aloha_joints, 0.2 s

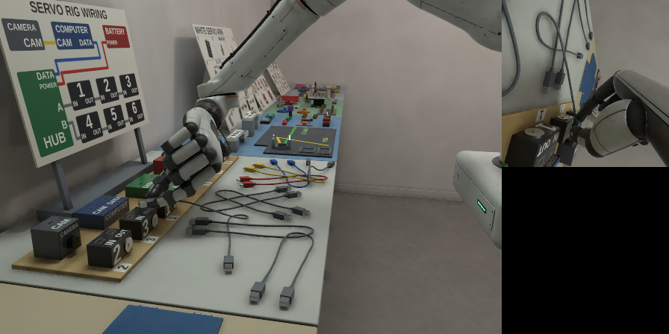R joints 13 57 78 -85 -98 5, 730 97 76, 59 63 -50, -73 69 1, 0, tips 31 53 175, 31 85 178, 8 53 98, -14 52 85, -30 52 80. Torso joints 584. Base. Camera 396 795 344, 21 -94 -28, -98 -22 1
[0.235, 0.987, 1.357, -1.476, -1.706, 0.080, 0.00, 0.031, 0.053, 0.175, 0.031, 0.085, 0.178, 0.008, 0.053, 0.098, -0.014, 0.052, 0.085, -0.030, 0.052, 0.080, 0.584, 0.000, 0.000, 0.000]

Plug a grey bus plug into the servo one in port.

[0.234, 1.004, 1.359, -1.477, -1.675, 0.043, 0.00, 0.031, 0.060, 0.173, 0.031, 0.078, 0.176, 0.008, 0.053, 0.098, -0.014, 0.051, 0.086, -0.029, 0.052, 0.079, 0.584, 0.000, 0.000, 0.000]
